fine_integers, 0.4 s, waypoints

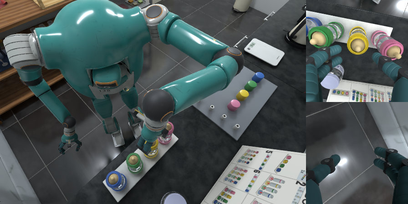R 149 -386 465, 35 -37 -86, -15 -93 34, 61, tips 0 -39 145, 12 39 146, -12 39 146. L 448 50 996, 0 -2 -100, -46 89 -2, 55, tips 0 36 145, 12 -35 146, -12 -35 146. Base. Camera 598 -35 1536, -46 23 -86, 41 91 3
14859,-38597,46536,27134,-1124,5306,6106,0,-3947,14546,1152,3868,14611,-1152,3869,14610,44762,5018,99623,7463,-30445,316,5458,0,3635,14530,1151,-3549,14635,-1152,-3516,14637,0,0,0

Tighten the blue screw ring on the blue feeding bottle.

14843,-38586,46517,27137,-1123,5295,6089,0,-3928,14512,1151,3896,14613,-1151,3897,14613,51009,7118,101030,16377,-26799,215,5579,0,3713,14531,1152,-3594,14639,-1152,-3560,14642,3,4,0
